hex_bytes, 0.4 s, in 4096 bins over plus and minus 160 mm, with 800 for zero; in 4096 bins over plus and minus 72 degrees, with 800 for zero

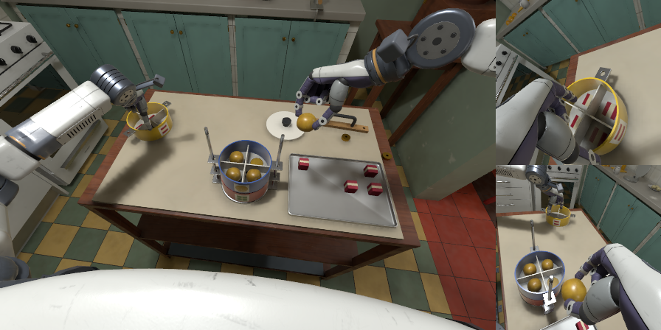R 128 320 339, -31 92 -23, -64 -2 77, 19, tips 15 23 124, 15 70 125, 6 45 63, -10 42 56, -22 42 51. L -343 510 545, 0 100 1, 38 0 -93, 60, tips 15 4 125, 15 -98 126, 6 -43 74, -10 -40 66, -21 -39 59. Base. Head 7 56. Camera 603, 0 83 56, 100 0 0

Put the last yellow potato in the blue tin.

A66AA380F7FE7FD80EF3E80080080080080080080080080080080080080080080080080080080080080060A800800800800800800800800800800800800800800800800800800800800
